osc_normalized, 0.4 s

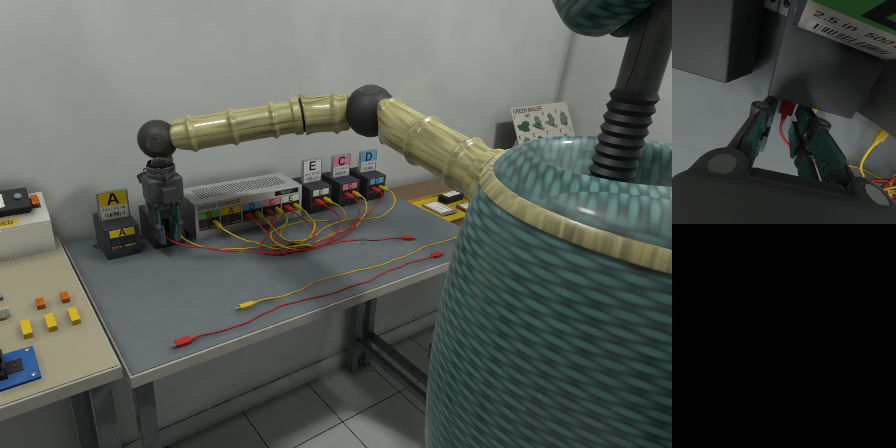R 911 -259 55, -1 0 -100, -49 -87 1, 25. Base. Camera 113 577 598, 36 -84 -41, -91 -42 6

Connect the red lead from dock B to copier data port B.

[-0.002, -0.002, 0.039, -0.002, -0.006, 0.003, 0.45, 0.000, 0.000, 0.000]
